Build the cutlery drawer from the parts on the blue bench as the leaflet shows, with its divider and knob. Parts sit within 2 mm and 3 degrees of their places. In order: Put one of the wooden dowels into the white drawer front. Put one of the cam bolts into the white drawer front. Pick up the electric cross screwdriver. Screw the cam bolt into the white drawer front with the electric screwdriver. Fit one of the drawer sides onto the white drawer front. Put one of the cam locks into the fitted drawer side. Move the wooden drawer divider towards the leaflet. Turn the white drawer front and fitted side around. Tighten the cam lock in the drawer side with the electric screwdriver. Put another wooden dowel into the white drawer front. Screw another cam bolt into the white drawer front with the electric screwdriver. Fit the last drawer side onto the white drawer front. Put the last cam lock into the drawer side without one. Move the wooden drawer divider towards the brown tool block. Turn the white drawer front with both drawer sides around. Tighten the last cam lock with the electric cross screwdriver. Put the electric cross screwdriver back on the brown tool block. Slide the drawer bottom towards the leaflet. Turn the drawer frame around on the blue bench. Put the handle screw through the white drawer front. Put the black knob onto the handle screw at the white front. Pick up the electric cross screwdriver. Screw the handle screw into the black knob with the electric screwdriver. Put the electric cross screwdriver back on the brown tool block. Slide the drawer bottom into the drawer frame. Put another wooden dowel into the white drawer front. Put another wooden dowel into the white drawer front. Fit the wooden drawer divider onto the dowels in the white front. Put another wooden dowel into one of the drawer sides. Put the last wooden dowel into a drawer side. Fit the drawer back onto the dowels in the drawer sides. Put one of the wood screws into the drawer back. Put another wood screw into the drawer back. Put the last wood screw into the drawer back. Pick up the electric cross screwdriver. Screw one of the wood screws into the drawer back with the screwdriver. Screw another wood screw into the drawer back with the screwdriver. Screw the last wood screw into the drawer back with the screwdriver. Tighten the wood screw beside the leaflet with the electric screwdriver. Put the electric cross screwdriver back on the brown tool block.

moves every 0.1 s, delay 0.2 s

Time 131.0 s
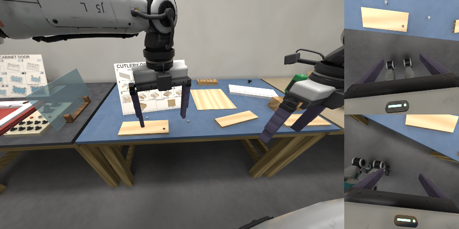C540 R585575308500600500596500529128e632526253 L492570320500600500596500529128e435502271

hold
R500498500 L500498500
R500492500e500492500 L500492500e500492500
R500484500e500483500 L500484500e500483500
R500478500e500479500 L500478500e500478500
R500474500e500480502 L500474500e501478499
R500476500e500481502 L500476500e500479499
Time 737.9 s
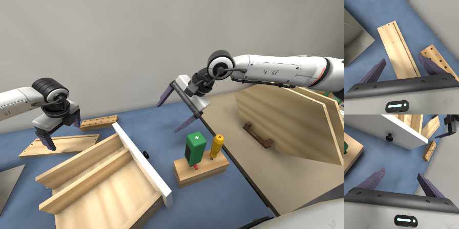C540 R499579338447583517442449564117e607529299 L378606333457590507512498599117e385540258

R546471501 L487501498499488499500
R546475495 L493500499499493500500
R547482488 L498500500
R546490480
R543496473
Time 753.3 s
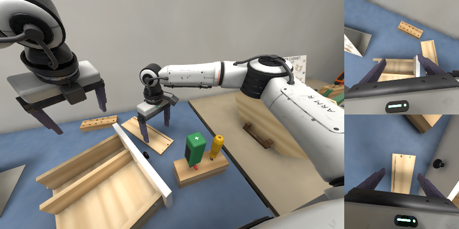C540 R480607339500600499437499422117e552532317 L430564317466590527562500579115e392511255

hold
R500500500501500500500
hold
hold
hold
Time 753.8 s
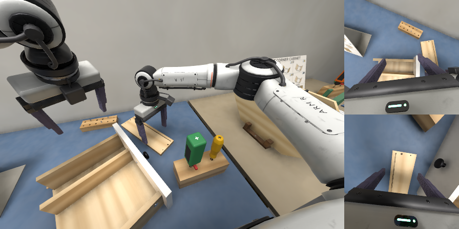C540 R480607339501600499439500421117e551533317 L430564317466590527562500579115e392511255

R501511500
R501521500500501501500
R501526499e502508501
R500525499e499509501
R499519499
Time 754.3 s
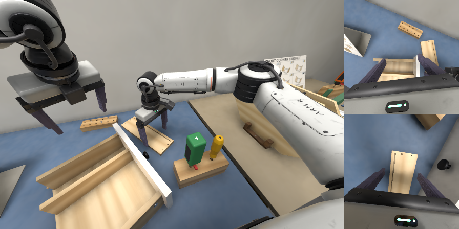C540 R480615339500600499438499421117e551536317 L430564317466590527562500579115e392511255

R500512499
R501506500
hold
R500500500
R500499500501500500460
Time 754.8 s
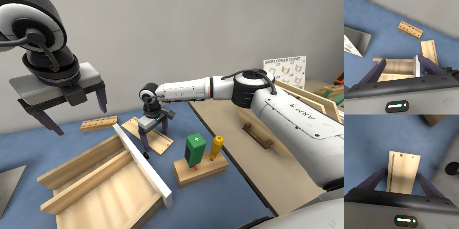C540 R480622338500600499438499421117e551539318 L430565317466590527562500579115e392511255

R500499500501500500460
R500500500500500500460
hold
hold
R499500500500500500460
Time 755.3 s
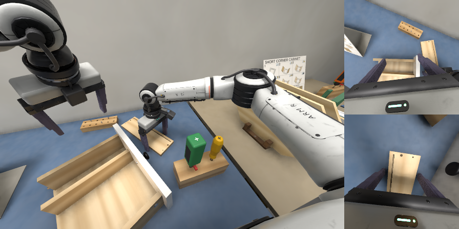C540 R480622338500600500438500421098e551539318 L430565317466590527562500579115e392511255

R500500500500500500490
R500500500500500500490
R500500500500500500490
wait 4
L493491498e499492492
L486481496e497484483
L480472493
L475467492e492485477
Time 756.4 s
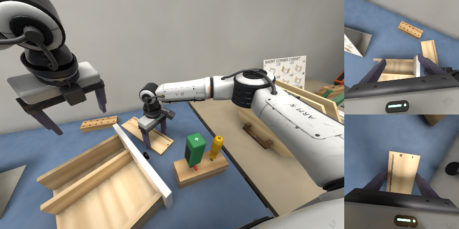C540 R480621338500600500438500421094e551539318 L428562316466590527562500579115e391507251

L473464492e494482475
L473463491e497481474
L473463491e498483476
L475465492e500484479
L480473493e502486483
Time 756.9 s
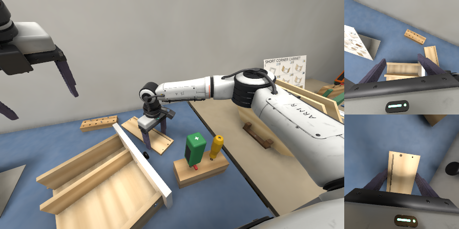C540 R480621338500600500438500421094e551539318 L414543312467590527562500579115e388498238

L485481495e502491489
L492490498
hold
hold
R500489500 L496507494501502495460
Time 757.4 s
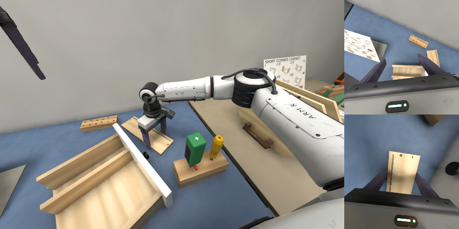C540 R480621338500600500438500421094e551539318 L406532309467591526562500579115e388494233

R500478499 L492515488502505488460
R498470499500500501500 L489520483503506484460
R498467498499500502500 L490520482504507484500
R497460494496501504500 L491520483503507484500
R496454491494502506500 L492519484503507484460
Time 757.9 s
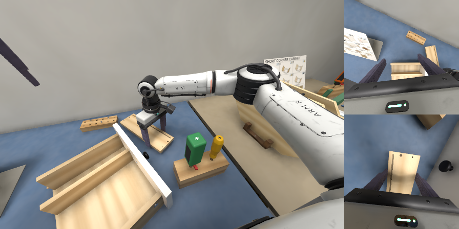C540 R480612338500600499438499421094e552534317 L402539304485594532566485574104e375506221

R495450490494502507500 L500518487503507483466
R495449489493502507500 L510516491503506483500
R495448489493502507500e506481496 L521513496503506484500
R494449487493502507500e504482496 L529511500503507484500
R491455479492502507500e503488497 L533510502504507483500
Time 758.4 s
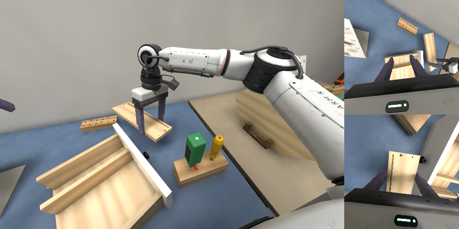C540 R478586333488599487437483424094e556525316 L403548297519591537566460563040e367522208

R489464470491502508500e506492498 L533509502504507483500
R485479460492501508500 L533509502504507484500
R483491453493501507500 L534508502504507484500
R483498449492501506500 L534508502504507483500
R483499451492501507500 L533508502504506483500
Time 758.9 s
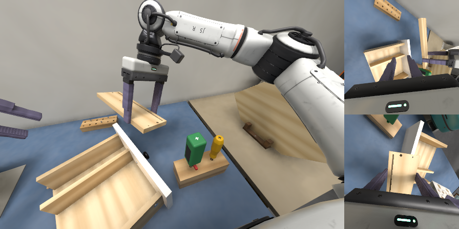C540 R471567316475593474438464430094e559521315 L421554298550577539558437551041e365529205

R486499460493501506500 L533509501504506483500e499508496
R490498471495501504500 L533508501504507484500
R494499485 L529506501504506485500
L525506500503505487500
R500500500500500501500 L514503500502503492500
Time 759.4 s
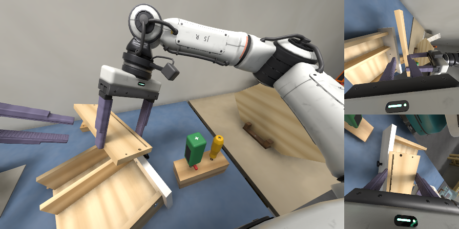C540 R464567295467587464440451437094e560523316 L439558299576555535541418540041e365534205

hold
L500500500
hold
hold
L500500500
R500499500501500501500
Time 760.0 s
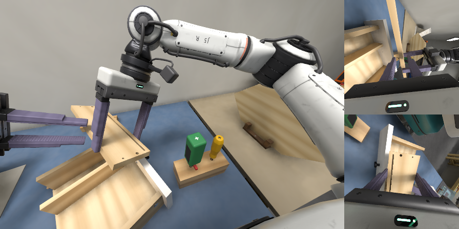C540 R464567295466587463440450437094e560524316 L444559299582546534534413537041e365536205

hold
hold
R500499500500500501500 L510506504
L520511508
R500499501 L524514509
L523513509
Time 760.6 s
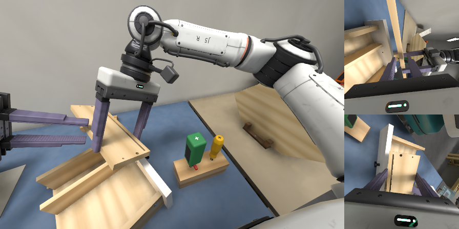C540 R464567295466587463441450437094e560524316 L447561300582546533534413537041e365535209

L518510507
L512506504
L505503502
hold
hold
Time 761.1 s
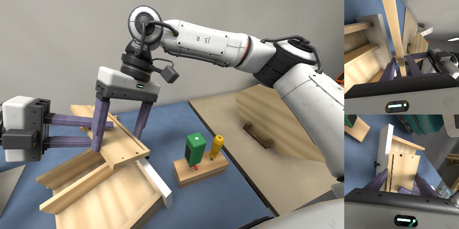C540 R464567295466587463441450437094e560524316 L457566304582546533534413537041e365535215

L500500500500501500460
hold
hold
hold
hold
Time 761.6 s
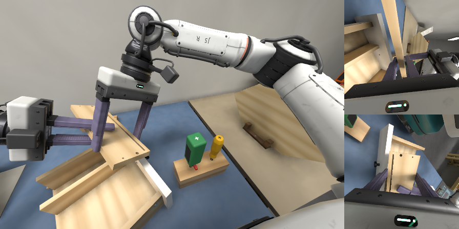C540 R464567295466587463441450437094e560524316 L457566304583546533534413536015e365535216

hold
hold
hold
R500499500500500500518
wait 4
R500501500
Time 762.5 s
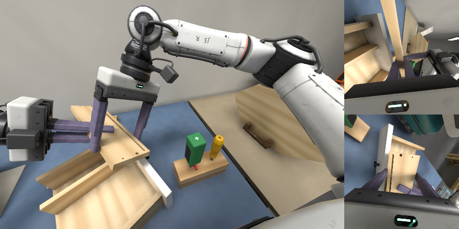C540 R463566295466587463441450437112e560524316 L457567304583546532534413537015e365535216

R502496502
R506486506
R509478509
R509478510
R506484507
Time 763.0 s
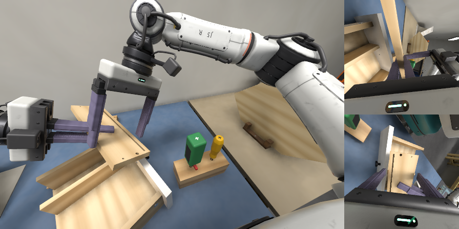C540 R466561297466587463441450437112e561522315 L457567304582546533534413537015e365535216

R503493503
hold
hold
L498496487502502500500
L496492473503504501500
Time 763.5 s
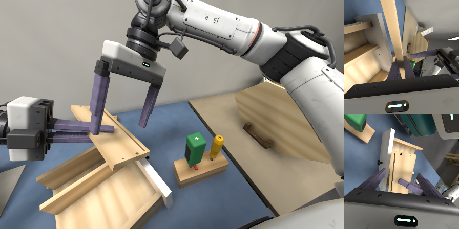C540 R467557299466587463441450437112e562520315 L457567304582546533534413537015e365535216

L494488461504506501500
L492485455505508502500
L489484453505508503500
L486481454503506504500
L482474463501502503500
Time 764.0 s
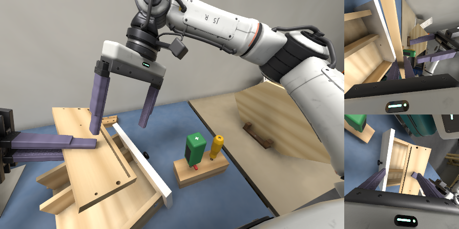C540 R467557299466586463441450437112e562520315 L453560283584547527540412526015e365539197

L479466474498498501500
L479459490496495498500
L482456503495493496500
R500500500 L487462508495493496500
L492471507497494496500
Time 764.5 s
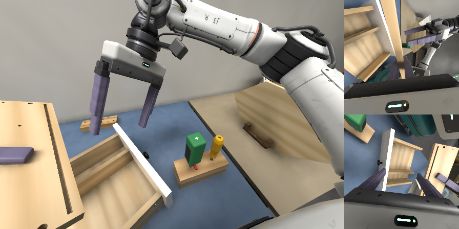C540 R467557299466587463441450437112e562520315 L442542273582548530539414531015e366540187

L496484505
L498495502500499499500
hold
hold
R502487501502495500460 L488505492497501503500
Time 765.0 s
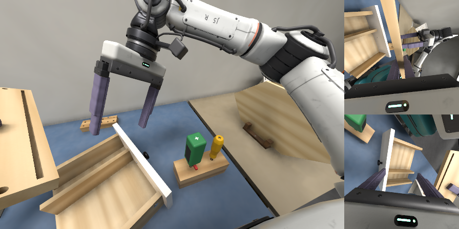C540 R467557299466587463441450437112e562520314 L440534275582546533534413536015e366539189

R504473501505489501460 L475512485493502507500
R505464501506485501460 L464518478489502509500
R507463502506483501460 L459522474487503511500
R514470505506483501460 L456523473486503513500
R521482507506483501460 L456523473486503513500
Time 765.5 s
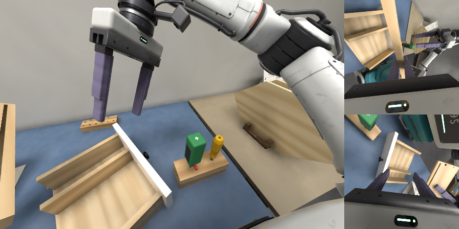C540 R470543300472589464456455422072e556514312 L425541266576560522546425547015e366540187

R519504506506483501460 L463525475486502513500
R513524505505483501460e506510504 L472529479487502514500
R508537503504483500464 L488535484487502514500
R505542501504483500500 L503541488487502514500
R503543501505482500500 L513545492487502515500
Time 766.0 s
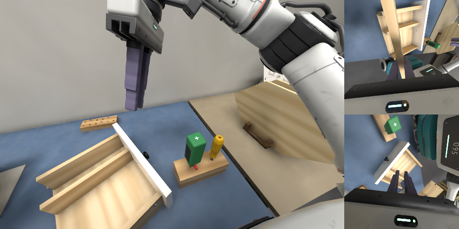C540 R478547302482592466485463408000e558516313 L408557254559580502563452561015e366540188

R503542501504482501500e498511504 L518547494488501514500e498494512
R503543501504482501500e498520505 L520547494488501514500e496491516
R503543501503482501500e497525506 L520545494489501514500
R503543501503482500500e494524505 L516537496491501512500
R503542501503482500500e496520503 L512526497494500508500
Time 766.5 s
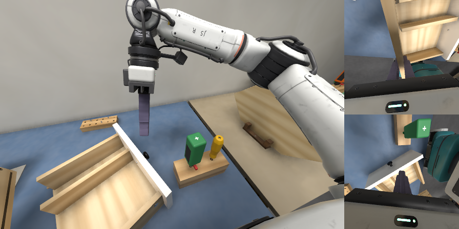C540 R479572303493595468519470406000e557527316 L418583250535592480573487567015e365537196

R503542500502482500500 L506514498498500504500
R503541501502482500500
R503541501502482500500
R503542501501482500500 L500498500500500500500
R502536501501484500500
